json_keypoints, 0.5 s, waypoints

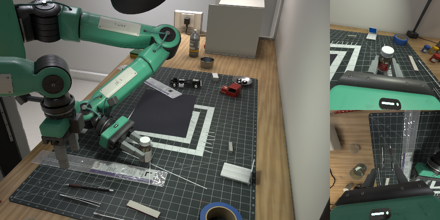R 542 178 914, 1 1 -100, -81 59 0, 54. L 522 386 827, 79 53 -30, 56 -83 1, 35. Camera 1121 107 1388, -73 42 -54, 49 87 1
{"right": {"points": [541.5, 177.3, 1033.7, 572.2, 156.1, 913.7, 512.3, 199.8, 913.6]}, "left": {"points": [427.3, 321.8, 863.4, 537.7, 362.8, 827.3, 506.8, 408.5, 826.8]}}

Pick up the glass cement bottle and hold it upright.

{"right": {"points": [541.9, 176.8, 1033.3, 537.4, 140.8, 913.1, 546.7, 214.3, 913.6]}, "left": {"points": [427.2, 233.5, 868.7, 541.3, 259.2, 832.8, 521.3, 302.8, 832.5]}}
